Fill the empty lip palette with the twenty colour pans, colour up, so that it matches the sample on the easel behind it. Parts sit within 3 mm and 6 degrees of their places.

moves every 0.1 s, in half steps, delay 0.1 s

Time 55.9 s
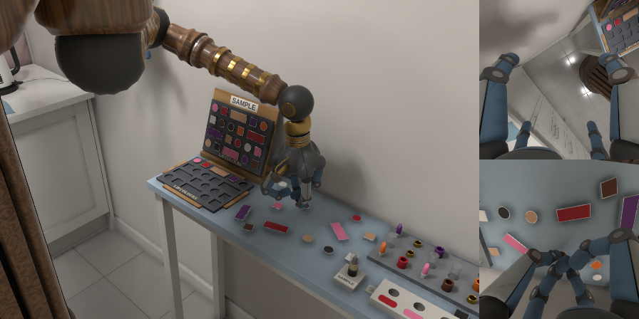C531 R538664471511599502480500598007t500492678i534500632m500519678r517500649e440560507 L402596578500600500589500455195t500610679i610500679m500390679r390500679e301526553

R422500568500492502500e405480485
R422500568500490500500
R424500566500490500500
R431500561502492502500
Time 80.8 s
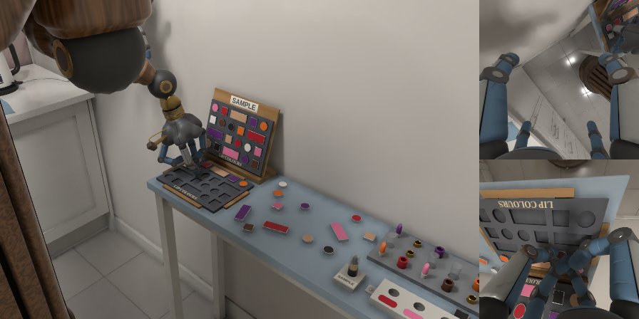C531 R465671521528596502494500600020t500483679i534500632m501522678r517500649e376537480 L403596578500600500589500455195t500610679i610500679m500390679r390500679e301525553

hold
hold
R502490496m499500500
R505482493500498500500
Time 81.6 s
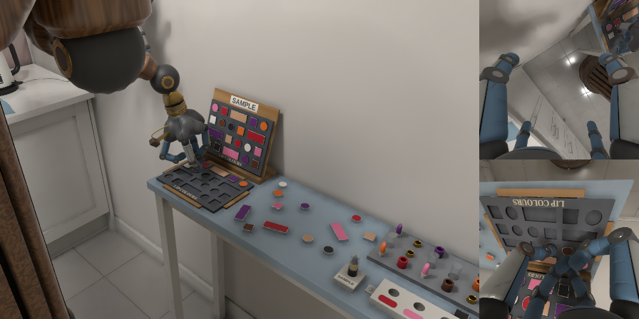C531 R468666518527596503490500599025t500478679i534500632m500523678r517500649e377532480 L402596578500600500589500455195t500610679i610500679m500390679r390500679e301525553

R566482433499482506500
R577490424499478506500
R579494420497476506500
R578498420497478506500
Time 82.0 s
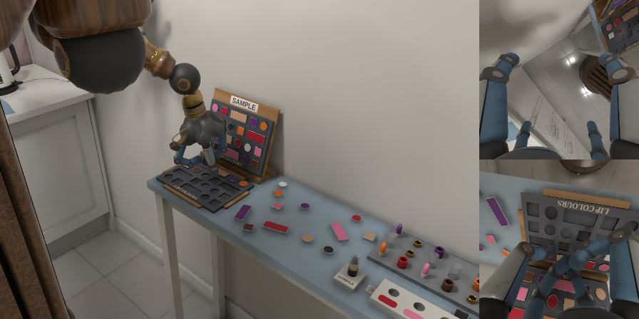C531 R483662505522597506476500597025t500478679i534500632m500523678r517500649e385531486 L403596578500600500589500455195t500610679i610500679m500390679r390500679e301525553

R579500420497478506500
R579500420497476508500
R579500422497476508500
R579500422497478506500
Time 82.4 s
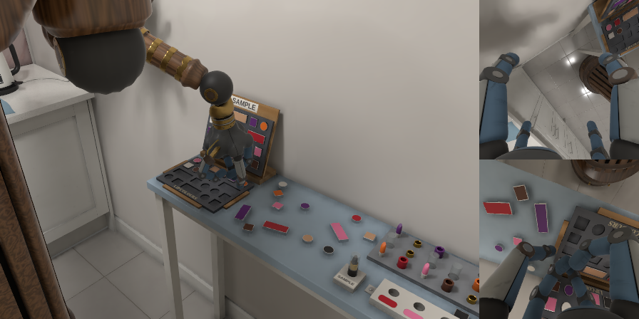C531 R500661488516599507459500591025t500478679i534500632m500523678r517500649e399543496 L402596578500600500589500455195t500610679i610500679m500390679r390500679e301525553

R577498422495478506500
R577498422495476506500
R579500420497476506500
R578500420495478506500
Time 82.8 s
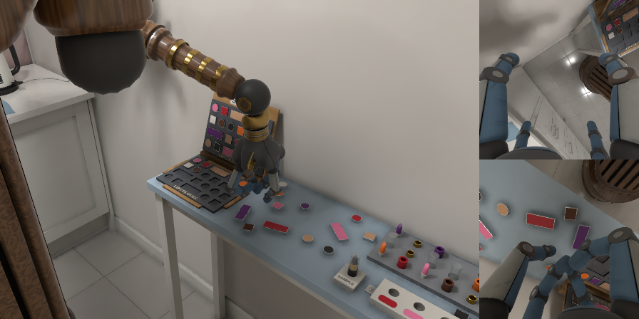C531 R517661471510599506443500582025t500478679i534500632m500523678r517500649e421556504 L403596578500600500589500455195t500610679i610500679m500390679r390500679e301525553

R577500422495478506500e612556507
R579500424496478504500e613558497
R579500422496478504500
R575500424496478504500
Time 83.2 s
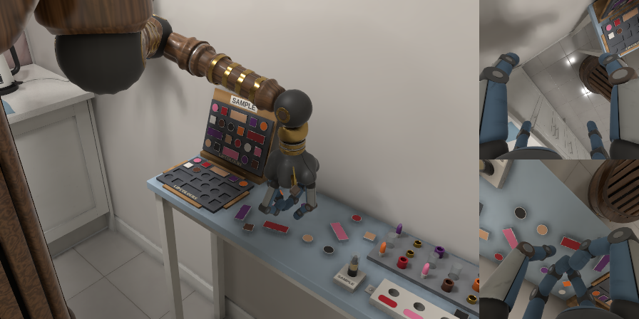C531 R535661454504600504430500571025t500478679i534500632m500523678r517500649e448568506 L403596578500600500589500455195t500610679i610500679m500390679r390500679e301526553

R568502431496480504500
R557504442496482504500
R543508457496488502500
R530510469498492500500
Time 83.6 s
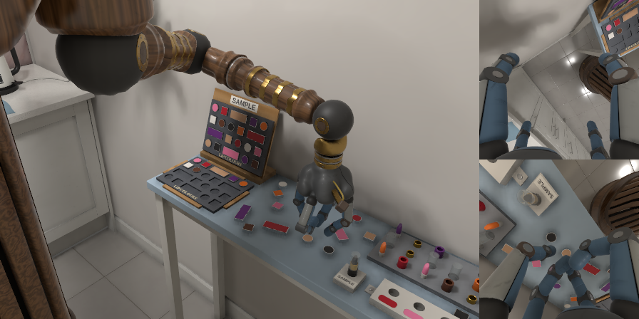C531 R550662439500600501419499559025t500478679i534500632m500523678r517500649e470576503 L403596578500600500589500455195t500610679i610500679m500390679r390500679e301526553

R516510482
R507508491498498498500
hold
R498500498500500500500
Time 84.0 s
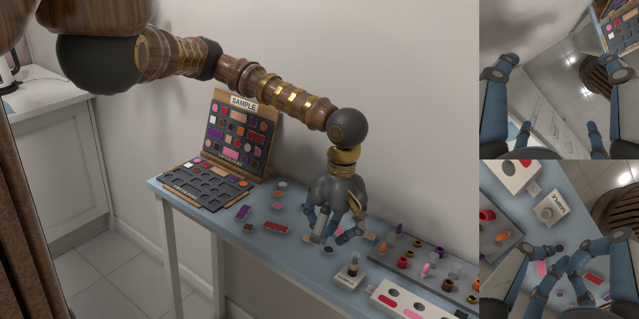C531 R555664435500600500417500555025t500478679i534500632m500523678r517500649e476579500 L403596578500600500589500455195t500610679i610500679m500390679r390500679e301526553

R498500498
hold
hold
hold
R500510498
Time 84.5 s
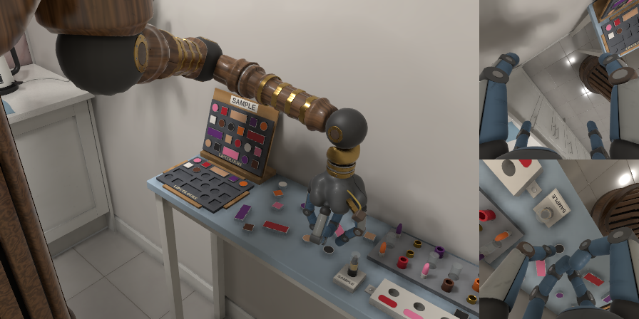C531 R554664435500600500417500555025t500478679i534500632m500523678r517500649e476579500 L403596578500600500589500455195t500610679i610500679m500390679r390500679e301526553

R500522498
R500530498
R500528498
R500522498
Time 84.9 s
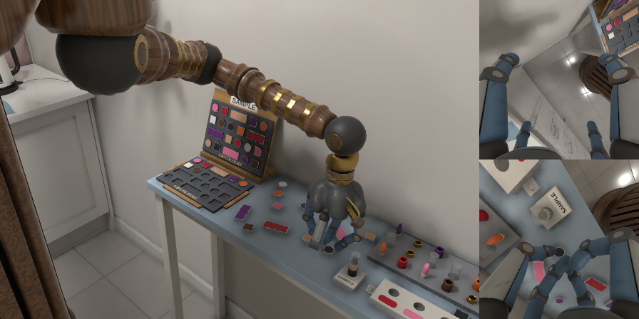C531 R554670435500600500417500555025t500478679i534500632m500523678r517500649e476581500 L403596578500600500589500455195t500610679i610500679m500390679r390500679e301526553

R500514498
R500506498
hold
hold
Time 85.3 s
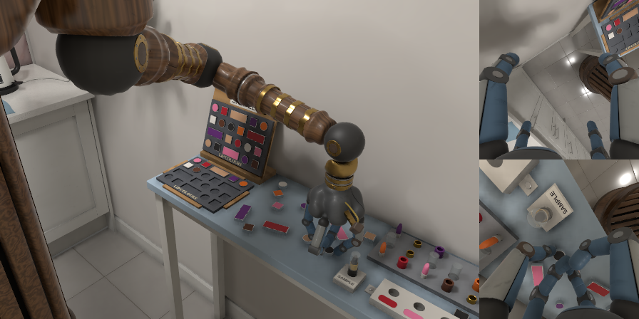C531 R554672435500600500417500555025t500478679i534500632m500523678r517500649e475583499 L403596578500600500589500455195t500610679i610500679m500390679r390500679e301526553

Rt500504500m500497500
Rt500506499m500495499
Rt500506499
Rt500506499m500494498
Rt500506499m500494497
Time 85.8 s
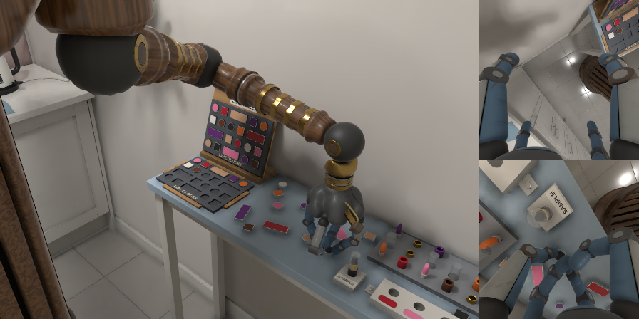C531 R554672435500600500417500555015t500484678i534500632m500519678r517500649e475583499 L403596578500600500589500455195t500610679i610500679m500390679r390500679e301526553

Rt500506499m501494497
Rt500506499
Rt500506499
Rt500507498
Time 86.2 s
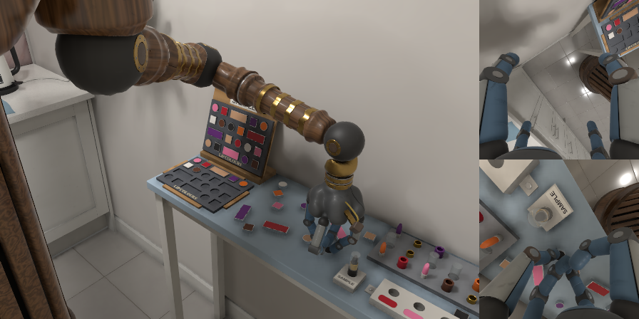C531 R554672435500600500417500555008t500489678i534500632m500516677r517500649e475583499 L403596578500600500589500455195t500610679i610500679m500390679r390500679e301526553

Rt500507497m500495497
hold
hold
R500500498
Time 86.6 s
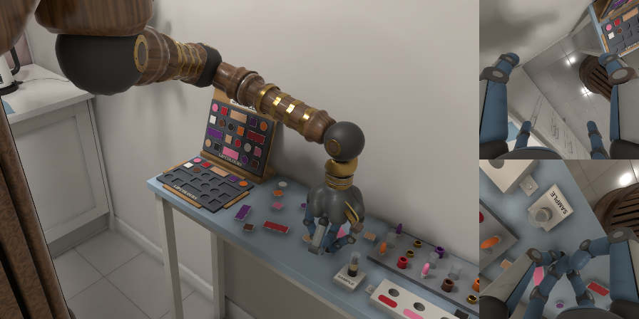C531 R555672435500600500417500555007t500491678i534500632m500518678r517500649e475583499 L403596578500600500589500455195t500610679i610500679m500390679r390500679e301526553

R500496498
R498490500
R496486502e492498503
R491482507500498500500e481496506
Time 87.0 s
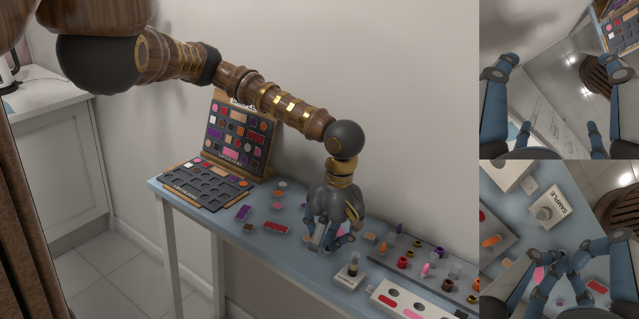C531 R554670436500600500417500555007t500491678i534500632m500518678r517500649e475582500 L403596578500600500589500455195t500610679i610500679m500390679r390500679e301526553

R482478514e473488509
R471478525500496500500
R462482536500494500500
R452486547500492500500
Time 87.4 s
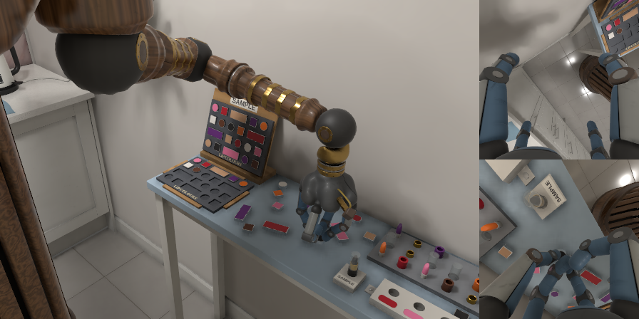C531 R549666440501600500415501553007t500491678i534500632m500518678r517500649e469580501 L403596578500600500589500455195t500610679i610500679m500390679r390500679e301525553

R443492556500492502500
R436496563502492502500
R432500569502490500500e397480506
R430500569500490500500e393482500
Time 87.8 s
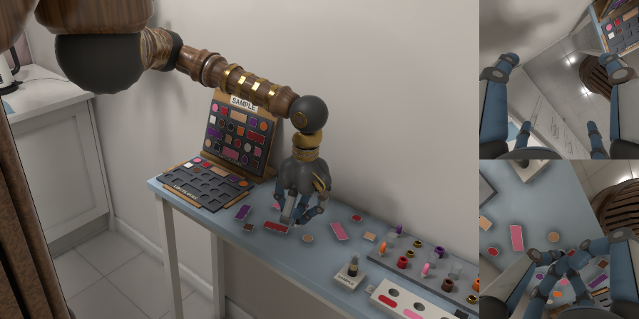C531 R536664454500600500412500548007t500491678i534500632m500518678r517500649e451575505 L403596578500600500589500455195t500610679i610500679m500390679r390500679e301525553

R430500569500490502500e400480495
R430500569500490502500
R432500569500490500500
R430500569502490502500
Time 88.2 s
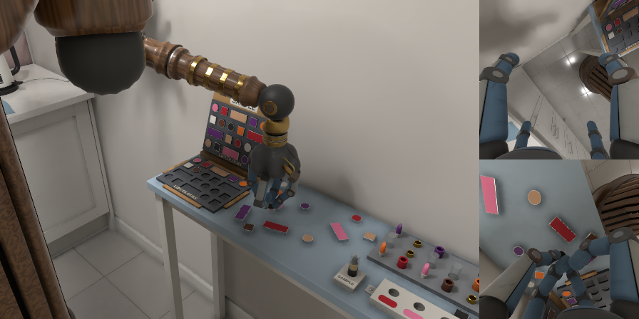C531 R520665470501600500409501541007t500491678i534500632m500518678r517500649e427570503 L402596578500600500589500455195t500610679i610500679m500390679r390500679e301526553

R430500569502490502500
R432500571502490500500
R432500571502490500500e423480471
R430498569500490502500
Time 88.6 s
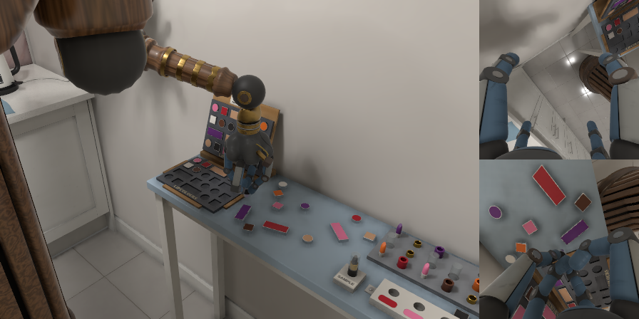C531 R504665486500600500406500533007t500491678i534500632m500518678r517500649e408563498 L403596578500600500589500455195t500610679i610500679m500390679r390500679e301526553

R430498569500490502500
R430500570502490500500
R432500567502490500500
R439500559500490500500
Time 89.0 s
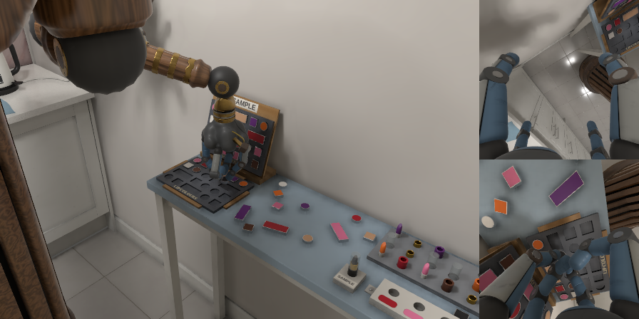C531 R488665502500600500403500526007t500491678i534500632m500518678r517500649e392558491 L403596578500600500589500455195t500610679i610500679m500390679r390500679e301525553

R448502552500492500500
R459506542502494502500e478500485
R471508529502496502500
R480508518
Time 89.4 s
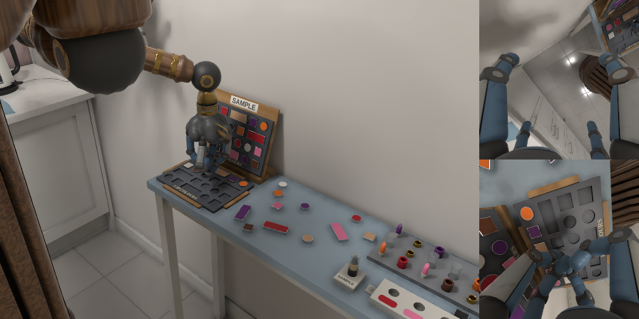C531 R477666513500600500402500520007t500491678i534500632m500518678r517500649e384556486 L402596578500600500589500455195t500610679i610500679m500390679r390500679e301525553

R487506511502498500500
R493506505
R498506500
hold
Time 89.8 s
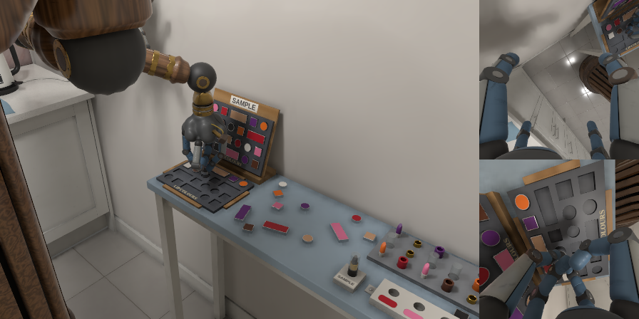C531 R474667516500600500402500519007t500491678i534500632m500518678r517500649e383556485 L403596578500600500589500455195t500610679i610500679m500390679r390500679e301525553

R502500498500500500500
R502498498
hold
hold
R500502496
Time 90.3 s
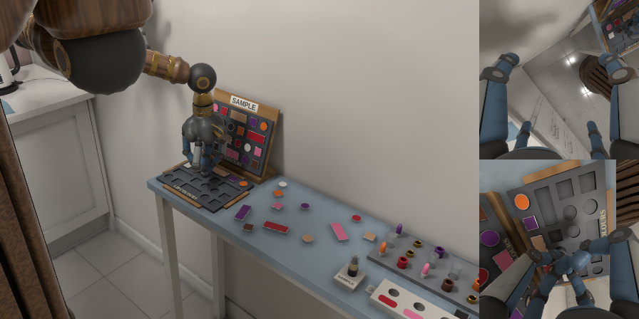C531 R474668516500600500402500519007t500491678i534500632m500518678r517500649e383556485 L403596578500600500589500455195t500610679i610500679m500390679r390500679e301525553

R500506496
R500508496
R500510498
R500510498
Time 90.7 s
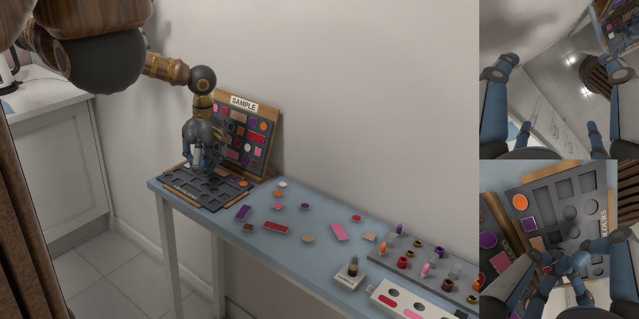C531 R474669515500600500402500519007t500491678i534500632m500518678r517500649e383557485 L403596578500600500589500455195t500610679i610500679m500390679r390500679e301526553

R500508498
hold
hold
Rt500495500m500503500
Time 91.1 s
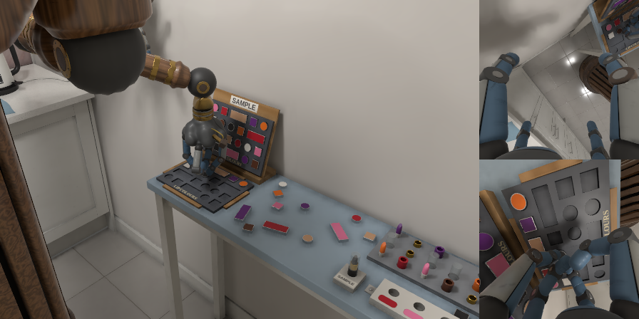C531 R474671515500600500402500519007t500491678i534500632m500519678r517500649e383558485 L403596578500600500589500455195t500610679i610500679m500390679r390500679e301525553

hold
hold
Rt500495501m500503501
Rt500495500m500501501
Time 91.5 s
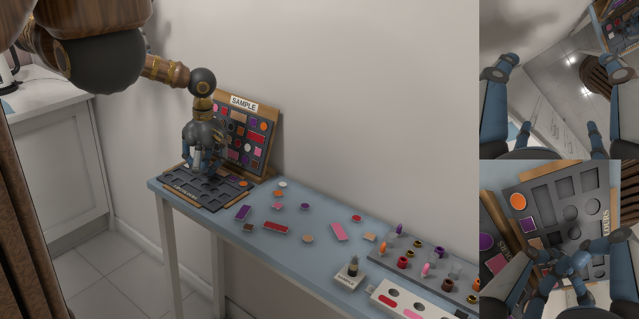C531 R474671515500600500402500519015t500487678i534500632m500521678r517500649e383558485 L403596578500600500589500455195t500610679i610500679m500390679r390500679e301526553

Rt500495500
Rt500495500
Rt500495501
hold
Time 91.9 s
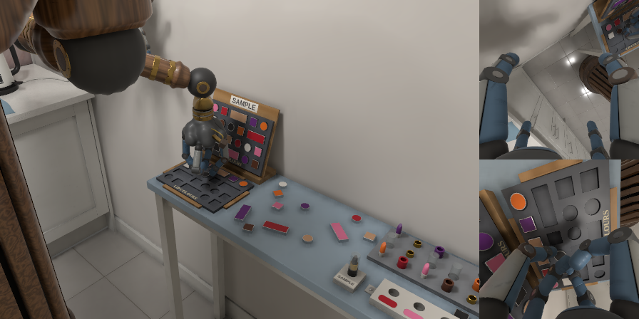C531 R474671515500600500402500519022t500480678i534500632m500522679r517500649e383558485 L403596578500600500589500455195t500610679i610500679m500390679r390500679e301525553

hold
R502492496500498500500
R507482495
R517474490500496500500
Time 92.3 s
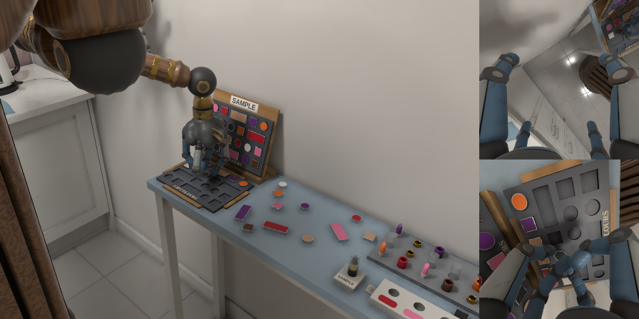C531 R474670515500600500402500518025t500478679i534500632m500522679r517500649e383558485 L403596578500600500589500455195t500610679i610500679m500390679r390500679e301526553

R530470481500492500500
R548472471500488500500
R561474463500484500500
R574480454500480500500
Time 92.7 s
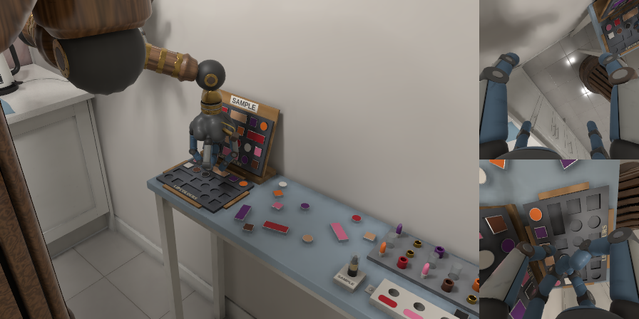C531 R482664511500600500401500511025t500478679i534500632m500522679r517500649e386556488 L402596578500600500589500455195t500610679i610500679m500390679r390500679e301525553

R583488447500476500500e557532531
R587494445500474500500e567538532
R588498448500476500500
R592500454500476500500
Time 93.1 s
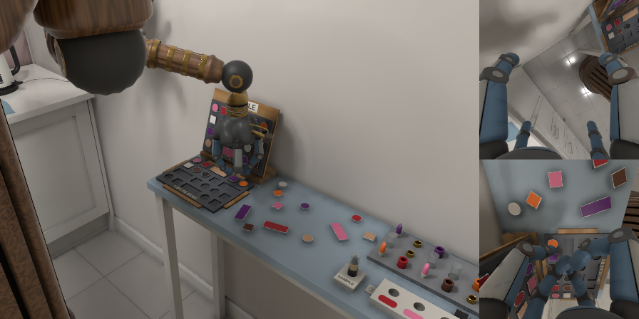C531 R500661500500600500400500492025t500478679i534500632m500522679r517500649e399561494 L403596578500600500589500455195t500610679i610500679m500390679r390500679e301526553

R593500460500478500500
R584502473500480500500
R572504482500484498500
R555506490500490498500
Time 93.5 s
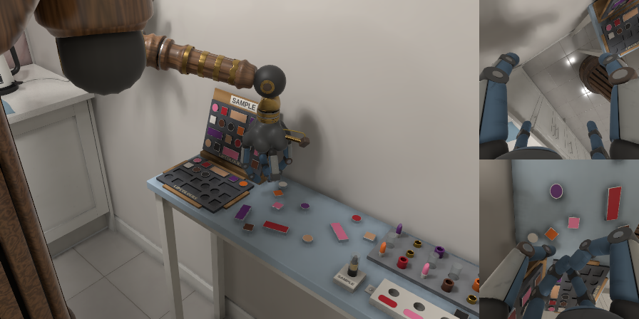C531 R520662493499600500403499476025t500478679i534500632m500522679r517500649e418567501 L403596578500600500589500455195t500610679i610500679m500390679r390500679e301526553

R537510492500492498500
R521510496
R510508497
R504504498
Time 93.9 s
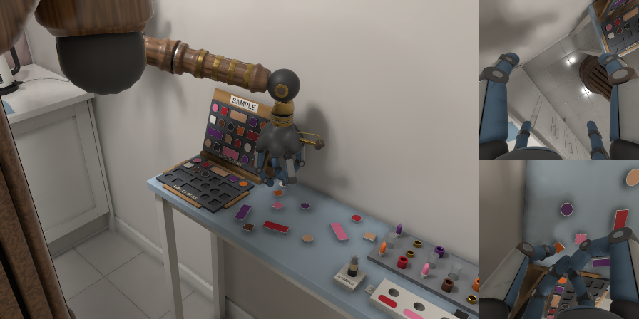C531 R527664493500600500404500471025t500478679i534500632m500522679r517500649e426571503 L402596578500600500589500455195t500610679i610500679m500390679r390500679e301526553

hold
hold
R500510498
R500522500500502500500
R500528500
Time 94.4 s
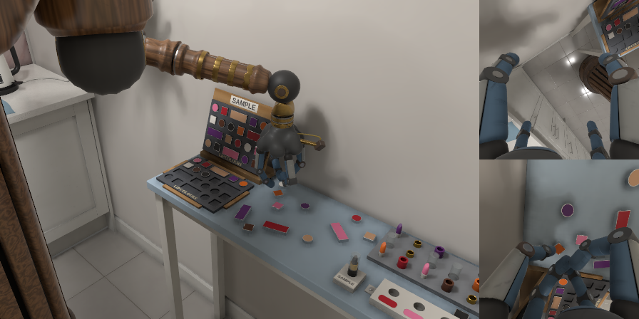C531 R528665493500600500404500471025t500478679i534500632m500522679r517500649e427572503 L403596578500600500589500455195t500610679i610500679m500390679r390500679e301526553

R502528498500502500500
R502522496
R500514496
hold
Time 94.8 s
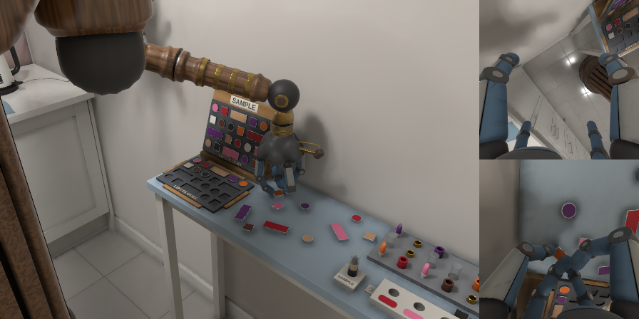C531 R528671493500600500404500473025t500478679i534500632m500522679r517500649e427574502 L403596578500600500589500455195t500610679i610500679m500390679r390500679e301526553

R500500498
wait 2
Rt500506499m500494498
hold
Rt500506499
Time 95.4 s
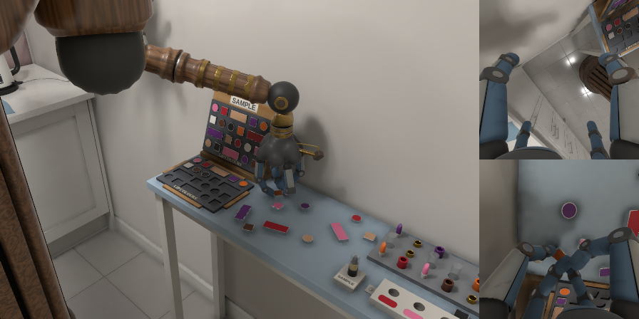C531 R528672493500600500404500473022t500479679i534500632m500521678r517500649e427575502 L403596578500600500589500455195t500610679i610500679m500390679r390500679e301526553

Rt500506499m500495498
Rt500506499m499495498
Rt500506499m499494498
Rt500506499
